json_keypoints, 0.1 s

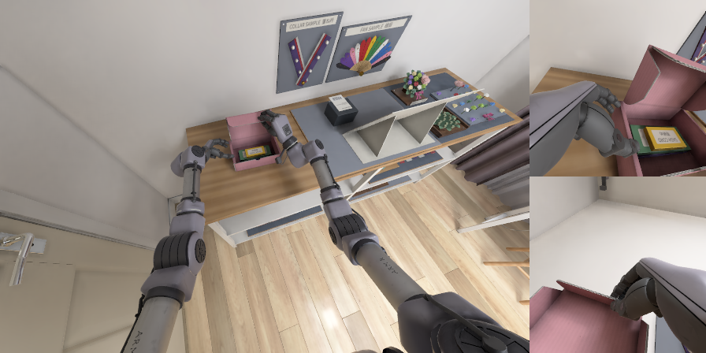R 757 -184 973, 87 46 -20, 22 1 98, 0, tips 13 41 124, 21 53 125, 5 55 125, -12 43 55, -28 40 51. L 744 -18 847, -1 -80 -60, -100 -4 8, 69, tips 25 -8 125, 25 -93 125, 5 -91 125, -11 -41 61, -27 -39 55. Base. Camera 224 -21 1486, 47 -15 -87, -32 -95 0
{"right": {"points": [653.5, -239.2, 996.2, 755.1, -184.0, 962.9, 759.5, -183.8, 982.4], "thumb": [13.3, 41.1, 123.6], "index": [21.0, 53.3, 125.1], "middle": [5.0, 55.4, 125.0], "ring": [-11.8, 43.2, 55.5], "little": [-27.7, 40.1, 50.7]}, "left": {"points": [745.1, 77.3, 919.6, 699.6, -20.3, 850.4, 788.0, -16.3, 843.6], "thumb": [24.8, -8.3, 125.1], "index": [24.7, -93.0, 124.9], "middle": [5.0, -91.1, 125.3], "ring": [-11.5, -40.9, 60.9], "little": [-27.3, -38.5, 55.1]}, "base": [0.0, 0.0, 0.000]}

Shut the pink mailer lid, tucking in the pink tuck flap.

{"right": {"points": [653.8, -240.8, 968.4, 757.6, -185.5, 942.6, 760.5, -185.4, 962.8], "thumb": [18.3, 63.1, 113.6], "index": [20.0, 41.3, 119.1], "middle": [5.0, 41.9, 118.0], "ring": [-11.6, 43.3, 55.5], "little": [-27.3, 39.3, 51.1]}, "left": {"points": [737.9, 72.4, 908.3, 688.5, -23.6, 838.4, 780.7, -21.0, 831.0], "thumb": [14.8, -3.3, 125.0], "index": [24.7, -90.9, 125.1], "middle": [5.0, -91.4, 125.3], "ring": [-11.5, -40.3, 62.7], "little": [-27.4, -37.8, 56.2]}}
